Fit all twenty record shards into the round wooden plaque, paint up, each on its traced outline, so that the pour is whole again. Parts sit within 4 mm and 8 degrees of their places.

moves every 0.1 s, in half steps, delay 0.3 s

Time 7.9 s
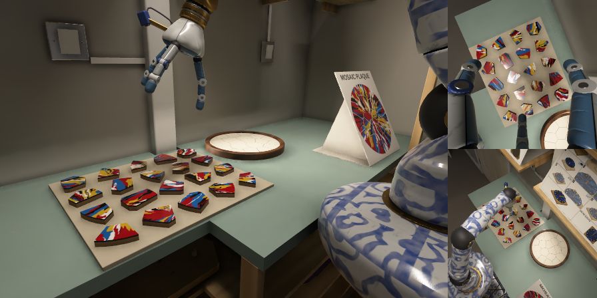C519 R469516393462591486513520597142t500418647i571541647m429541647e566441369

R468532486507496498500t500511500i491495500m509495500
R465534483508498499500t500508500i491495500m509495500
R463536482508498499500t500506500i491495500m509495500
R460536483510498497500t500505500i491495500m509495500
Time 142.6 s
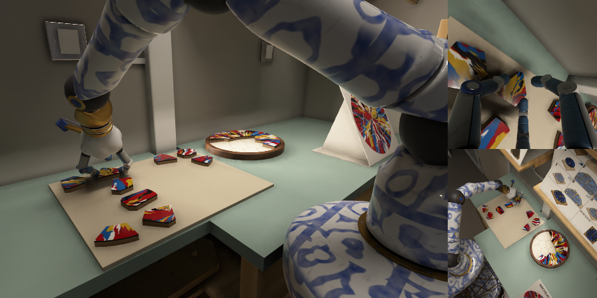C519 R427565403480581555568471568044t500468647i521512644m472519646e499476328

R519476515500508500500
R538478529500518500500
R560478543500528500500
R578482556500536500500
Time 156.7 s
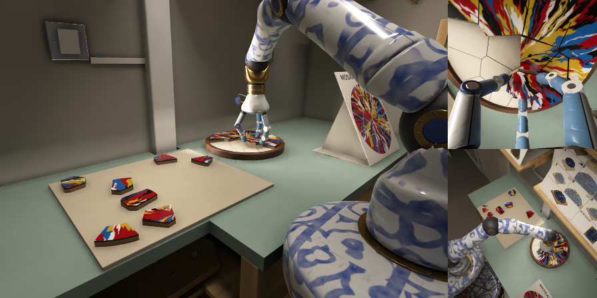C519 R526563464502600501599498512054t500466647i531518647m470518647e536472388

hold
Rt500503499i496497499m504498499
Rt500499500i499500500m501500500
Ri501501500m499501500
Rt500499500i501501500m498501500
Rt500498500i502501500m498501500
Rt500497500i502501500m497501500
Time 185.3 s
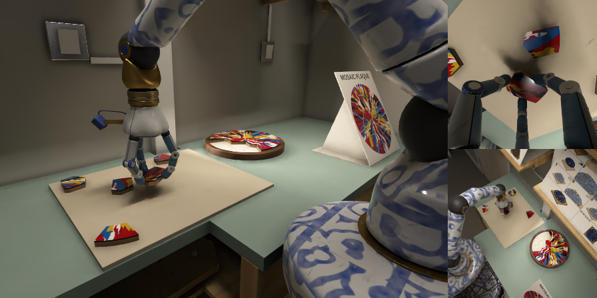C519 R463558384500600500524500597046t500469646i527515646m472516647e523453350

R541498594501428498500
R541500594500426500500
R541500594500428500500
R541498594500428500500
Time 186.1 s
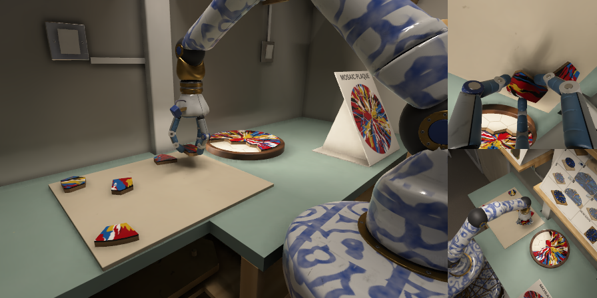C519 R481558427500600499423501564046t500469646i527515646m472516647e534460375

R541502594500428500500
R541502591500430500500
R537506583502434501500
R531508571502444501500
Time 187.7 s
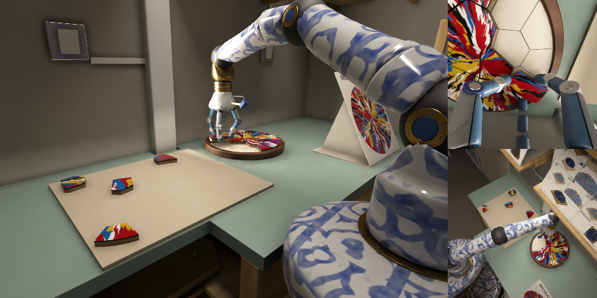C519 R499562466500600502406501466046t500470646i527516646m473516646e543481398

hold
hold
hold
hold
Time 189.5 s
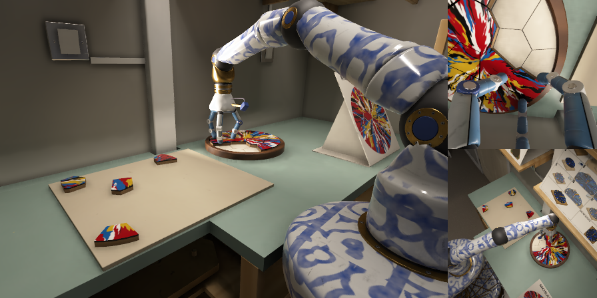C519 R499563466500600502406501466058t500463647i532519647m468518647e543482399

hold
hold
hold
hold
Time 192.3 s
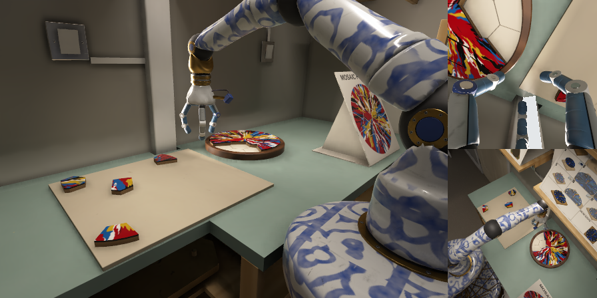C519 R476555447496600508431503428068t500458646i536521647m463521647e537471388

R408500420510446500500
R408498420511446498500
R408498420512446497500
R409500421512446497500
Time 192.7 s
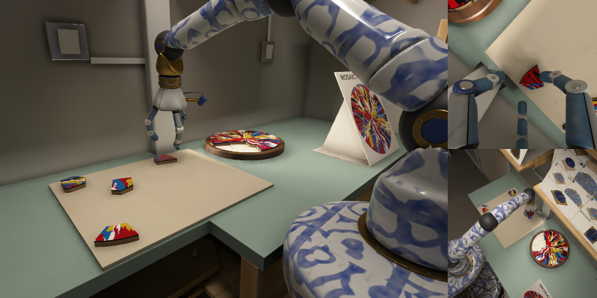C519 R456554429492599513467510406068t500458646i536521647m463521647e529469381

R409502421514446498500
R408500420515446496500
R409504421515448494500
R414514425514452495500
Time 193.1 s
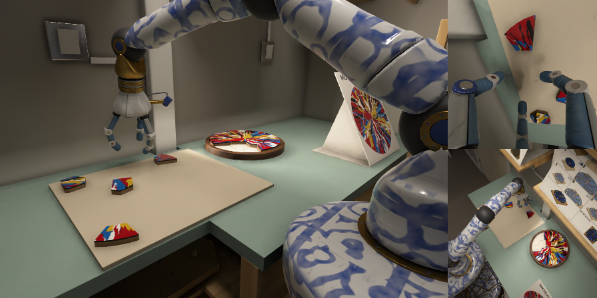C519 R435554411488597519508520402068t500458646i536521647m463521647e518473374

R421524432514456495500
R440532447512466497500
R459534464508476499500
R479520484
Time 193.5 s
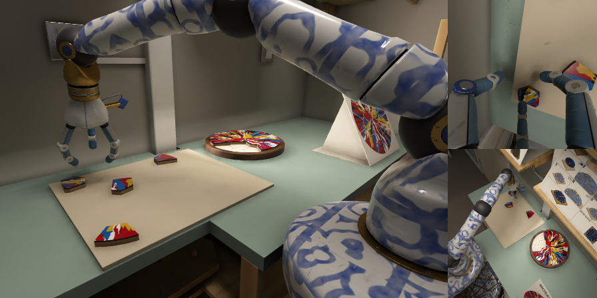C519 R416557394485596524545528415068t500458646i536521647m463521647e505483365

R494506495
hold
hold
R502510504
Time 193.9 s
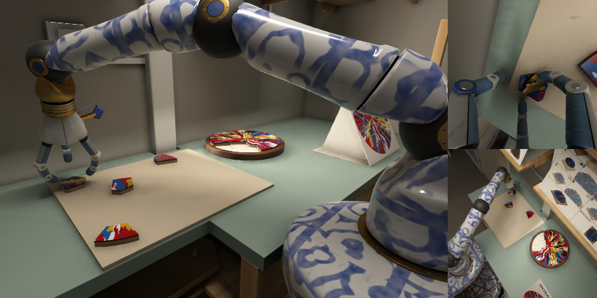C519 R411562389483595525554531421068t500458646i536521647m463521647e501488361

R502518504
R503518502
R502512501
R500506500
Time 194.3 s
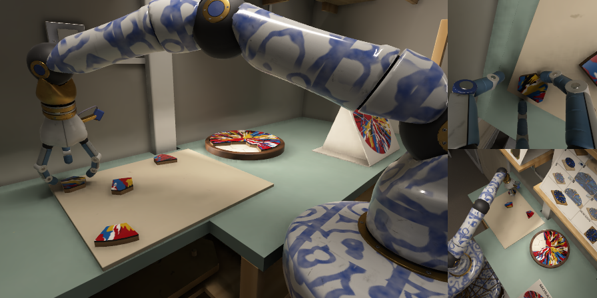C519 R411564390483595525554531421068t500458646i536521647m463521647e501488362

R500502500
hold
hold
R500502500t500505500i495497500m505497500
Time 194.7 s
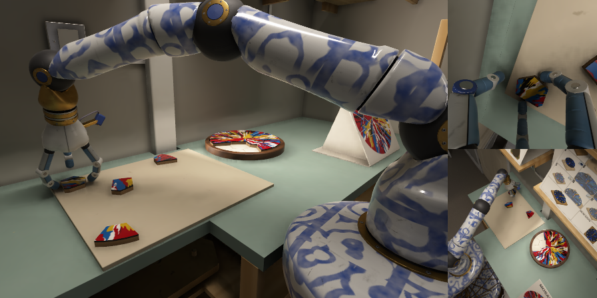C519 R411566390483595525553531421068t500458646i536521647m463521647e501489362

Rt500511500i490494500m510494500
Rt500512500i489494500m511494500
Rt500502500i498499500m502499500
Rt500500499i495498498m505498498
Rt500501499i493497497m506497497
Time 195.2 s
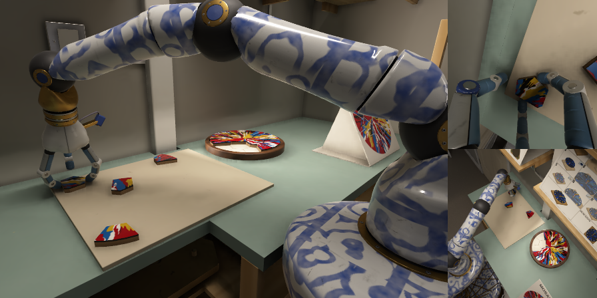C519 R411566390483595525553531421052t500467647i531517647m469517647e501489362

Rt500506498i491496497m509496497
Rt500505499
hold
R502498501
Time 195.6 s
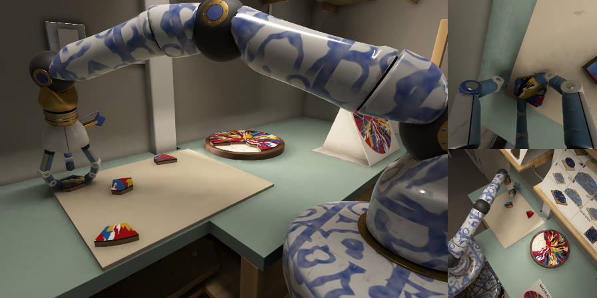C519 R411566390483595525553531421049t500469645i530515646m470515646e501489362

R502484501
R502472501
R509472504500504500500
R520476513500512500500
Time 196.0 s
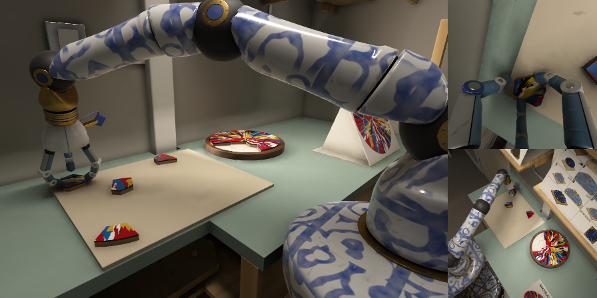C519 R411565390483595525553531421047t500472645i530514646m470515646e501488362

R543476525500526500500
R565478540500538500500
R586482552500550500500
R600488563498558499500
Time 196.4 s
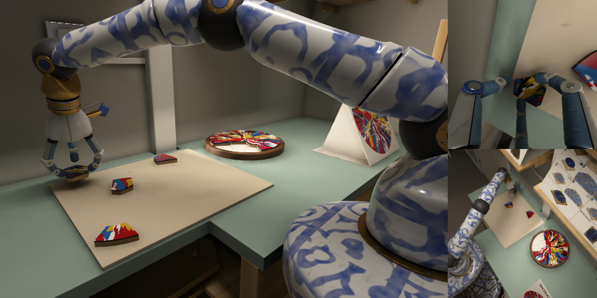C519 R416559393485595527545531416047t500472645i530514646m470515646e505482363

R603494566498562499500
R604498564500562497500
R604500564500562497500
R603500566498562499500e533484525
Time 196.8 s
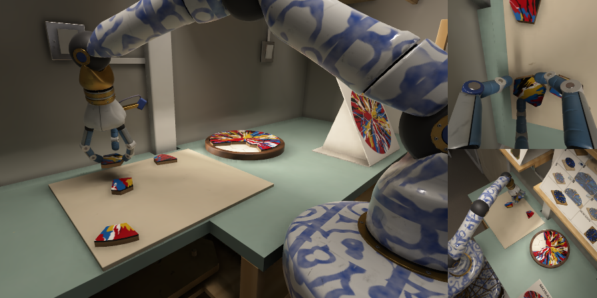C519 R437557407497595531506531405047t500472645i530514646m470515646e514471367

R605500567498564499500e534488528
R605500567500564497500
R603500566500562497500
R602500567500560500500
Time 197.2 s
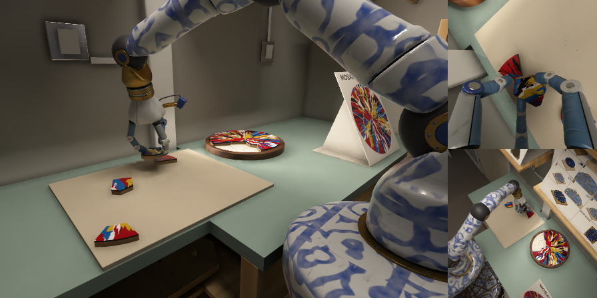C519 R460557421511595528461531413047t500472645i530514646m470515646e522466371

R605498567500562500500
R603498566500562497500
R603500566500560497500
R603502566500560500500
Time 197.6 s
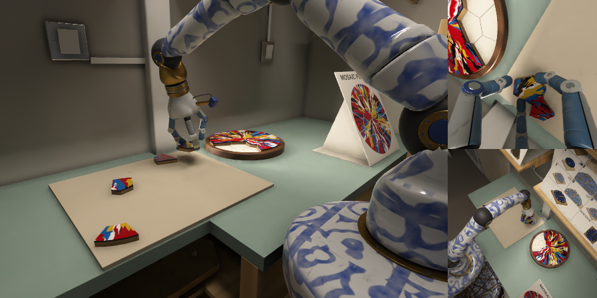C519 R484557436523595519425530441047t500472645i530514646m470515646e529465377

R597504561500556500500
R588506556500552500500
R569510545500540500500
R547510531500528500500
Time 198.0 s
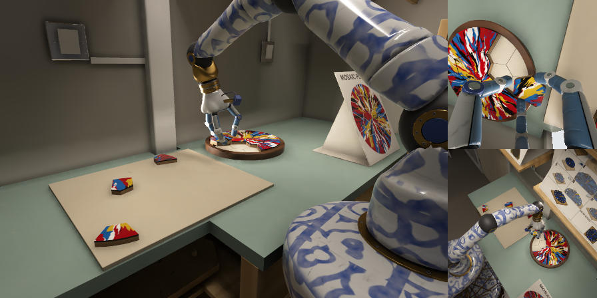C519 R507557450530595507407531480047t500472645i530514646m470515646e535469386

R524504515501514498500
hold
R500500500500500500500
hold
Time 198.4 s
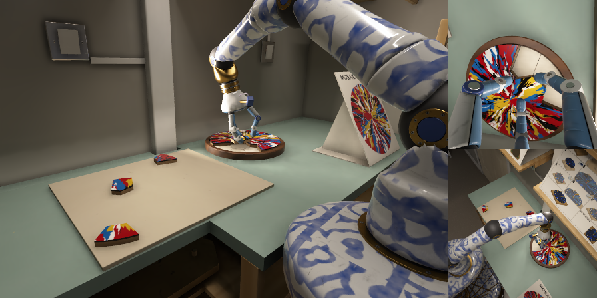C519 R518559457531595500405531501047t500472645i530514646m470515646e539473391

hold
R496504499500500503500
R493510500500502507500
R494512501
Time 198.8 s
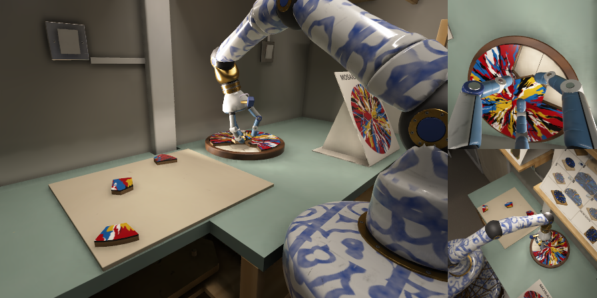C519 R518559457531595499405531501047t500472645i530514646m470515646e539473391

R499510502500502503500
R499504504
R500500510
R501500508
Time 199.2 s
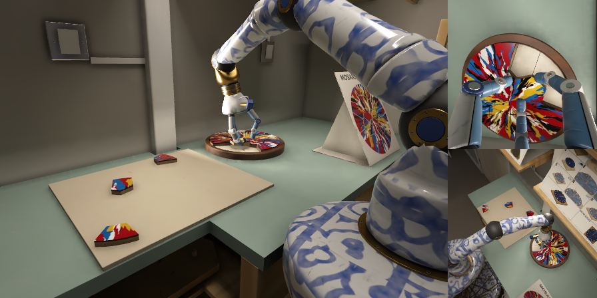C519 R516562457527596499404527503047t500472645i530514646m470515646e539474392

hold
R501500498
hold
hold
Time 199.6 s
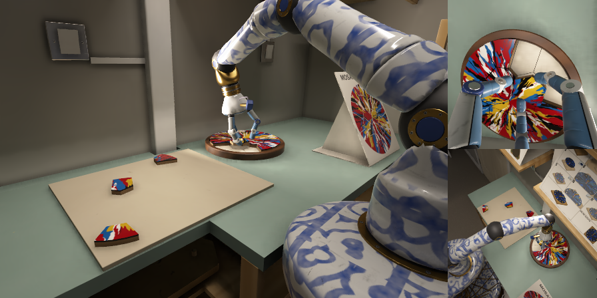C519 R517562459527596499404527503047t500472645i530514646m470515646e539475393

hold
Rt500499501m508498499
R500498500t500495501i497501500m503501500
Rt500489501i503505500m497504500
Rt500488501i505506500m495506500
Ri505506500m495505500
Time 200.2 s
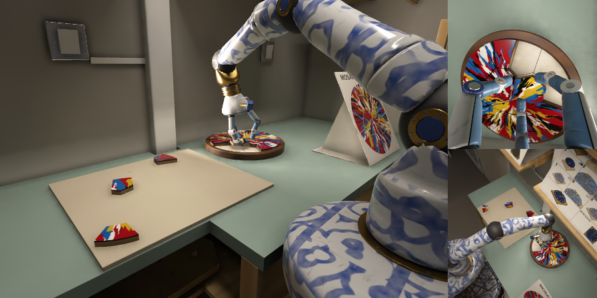C519 R517562459527596499404527503047t500472645i530514646m470515646e539475393

Ri504503500m496504500
Rt500499500i502501500m496503500
R500500500m497503500
R500494500
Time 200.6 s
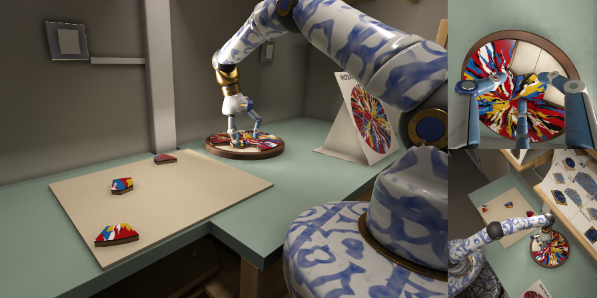C519 R517562459527596499404527503064t500460646i535520646m466519646e539475393

R500480500m498502501
R500476500m501500500
R500486500m502499500
R500496500m502498500
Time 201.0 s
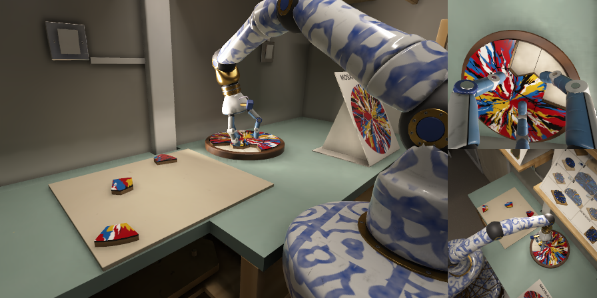C519 R516560459527596499404527503067t500459646i536521646m463522646e539474392

hold
hold
R482490491503510502500t500503500i497498500m503498500
R460482480506522505500i496498499m504498499
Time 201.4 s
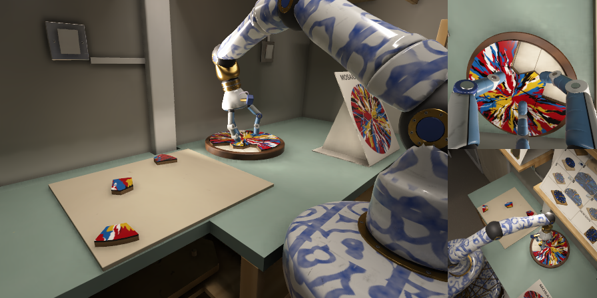C519 R516558459527596499404527503066t500459646i536521646m464521647e540474392

R437480467510534507500t500502500i499499500m502499500
R420482460510546510500t500502500i498499500m502499500
R410488457512552511500t500505499i494497499m506496499
R407494454510554513500t500502500i498499500m502499500
